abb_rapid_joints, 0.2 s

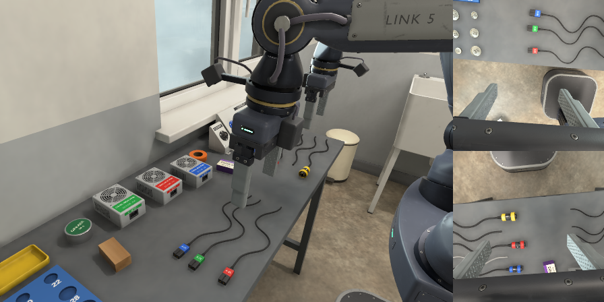R joints -31 34 7 80 -20 80 43, 445 3 225, 0 0 -100, 0 100 0, 110. L joints 17 7 -2 82 -18 81 -18, 409 424 262, 5 0 -100, 0 -100 0, 88. Torso joints 437. Camera 265 759 508, 45 -75 -48, -84 -54 6
T_ROB_R: MoveAbsJ [-30.8,33.6,7.3,80.3,-20.2,79.7,43.3], vmax, fine, tool0;
T_ROB_R: g_MoveTo 110.0;
T_ROB_L: MoveAbsJ [17.0,7.3,-1.9,82.4,-17.9,81.2,-18.2], vmax, fine, tool0;
T_ROB_L: g_MoveTo 88.0;
Set_torso [436.8];

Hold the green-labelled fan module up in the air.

T_ROB_L: MoveAbsJ [16.8,12.7,-1.5,80.1,-16.9,74.5,-17.4], vmax, fine, tool0;
